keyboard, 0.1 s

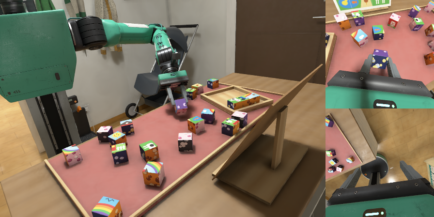R -500 55 372, 0 100 0, -89 0 -46, 110. L 28 319 761, 16 68 -71, -98 1 -21, 39. Base. Camera 385, -4 41 91, 99 11 0

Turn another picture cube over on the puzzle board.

L> a1 f5 w5 x1
